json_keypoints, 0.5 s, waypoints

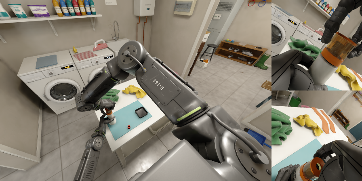R 515 -91 160, 0 0 -100, 27 -96 0, 50, tips 13 8 104, 20 71 106, 5 70 105, -8 34 55, -18 33 50. L 519 -103 79, 22 -95 -23, -98 -22 -1, 26, tips 13 -19 104, 20 -56 105, 6 -59 105, -9 -37 46, -18 -35 43. Base. Head -33 43. Camera 123 -45 663, 61 -39 -69, -54 -84 0
{"right": {"points": [515.0, -90.8, 279.8, 506.1, -57.0, 159.8, 524.8, -124.3, 159.9], "thumb": [12.8, 8.1, 104.3], "index": [20.1, 70.7, 105.6], "middle": [5.3, 70.4, 105.2], "ring": [-8.1, 33.7, 55.4], "little": [-17.9, 32.9, 49.7]}, "left": {"points": [493.0, 10.6, 106.8, 496.7, -108.1, 78.6, 541.1, -98.1, 79.0], "thumb": [13.1, -19.2, 104.1], "index": [19.6, -55.6, 105.1], "middle": [5.6, -59.1, 104.5], "ring": [-8.7, -36.7, 46.4], "little": [-18.5, -35.1, 42.6]}, "base": [0.0, 0.0, 0.000], "head": [-0.571, 0.755]}

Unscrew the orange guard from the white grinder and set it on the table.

{"right": {"points": [515.0, -90.3, 279.8, 508.1, -64.6, 159.8, 522.5, -115.9, 159.9], "thumb": [12.9, 16.7, 104.4], "index": [20.1, 61.7, 105.6], "middle": [5.2, 61.2, 105.3], "little": [-17.8, 32.9, 49.7]}, "left": {"points": [493.0, 11.0, 106.4, 504.1, -106.2, 78.5, 533.6, -99.6, 78.7], "thumb": [12.7, -32.2, 101.1], "index": [19.1, -50.1, 103.1], "middle": [4.8, -52.5, 102.1], "ring": [-8.8, -36.7, 46.5], "little": [-18.1, -35.1, 42.6]}, "head": [-0.568, 0.755]}
